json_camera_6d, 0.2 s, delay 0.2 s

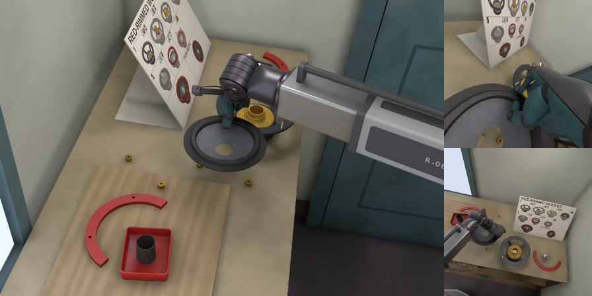R 10 -65 1382, -5 77 64, 0 -64 77, 5, tips 18 29 105, 18 65 105, 7 33 71, -8 29 65, -17 31 57. Base. Camera 1059, 7 -72 -70
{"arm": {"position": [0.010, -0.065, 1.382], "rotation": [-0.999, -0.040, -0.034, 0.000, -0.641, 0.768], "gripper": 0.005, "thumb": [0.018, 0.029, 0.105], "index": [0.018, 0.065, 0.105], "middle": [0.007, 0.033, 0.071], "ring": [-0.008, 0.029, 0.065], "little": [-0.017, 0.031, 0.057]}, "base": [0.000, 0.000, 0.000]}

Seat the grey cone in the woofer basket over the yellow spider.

{"arm": {"position": [0.011, -0.119, 1.436], "rotation": [-0.755, 0.426, -0.498, -0.655, -0.509, 0.559], "gripper": 0.000, "thumb": [0.018, 0.036, 0.102], "index": [0.019, 0.057, 0.101], "middle": [0.006, 0.033, 0.071], "ring": [-0.008, 0.029, 0.063], "little": [-0.016, 0.031, 0.058]}, "base": [0.000, 0.000, 0.000]}
